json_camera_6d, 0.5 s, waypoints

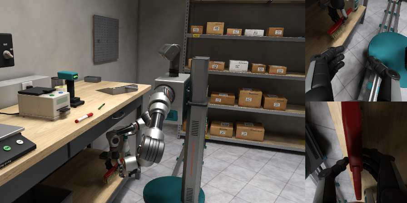R -294 503 1938, -4 97 23, -94 -12 33, 30, tips 0 -25 145, 23 22 146, 0 22 146, -23 22 146. L -145 451 1629, -9 47 88, 100 1 9, 60, tips 0 40 145, 23 -38 147, 0 -38 147, -23 -38 146. Base. Camera 1306, 4 -97 -24
{"right": {"position": [-0.294, 0.503, 1.938], "rotation": [-0.346, 0.199, -0.917, -0.937, -0.117, 0.329], "gripper": 0.030, "thumb": [0.000, -0.025, 0.145], "index": [0.023, 0.022, 0.146], "middle": [0.000, 0.022, 0.146], "ring": [-0.023, 0.022, 0.146]}, "left": {"position": [-0.145, 0.451, 1.629], "rotation": [-0.032, -0.883, 0.469, 0.996, 0.014, 0.094], "gripper": 0.060, "thumb": [0.000, 0.040, 0.145], "index": [0.023, -0.038, 0.147], "middle": [0.000, -0.038, 0.147], "ring": [-0.023, -0.038, 0.146]}, "base": [0.000, 0.000, 0.000]}

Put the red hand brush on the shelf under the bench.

{"right": {"position": [-0.295, 0.533, 1.945], "rotation": [-0.347, 0.207, -0.915, -0.937, -0.119, 0.328], "gripper": 0.015, "thumb": [0.000, 0.008, 0.130], "index": [0.023, 0.002, 0.139], "middle": [0.000, 0.002, 0.139], "ring": [-0.023, 0.004, 0.140]}, "left": {"position": [-0.145, 0.451, 1.629], "rotation": [-0.031, -0.883, 0.469, 0.996, 0.014, 0.094], "gripper": 0.061, "thumb": [0.000, 0.040, 0.145], "index": [0.023, -0.038, 0.146], "middle": [0.000, -0.038, 0.147], "ring": [-0.023, -0.038, 0.146]}, "base": [0.000, 0.000, 0.000]}
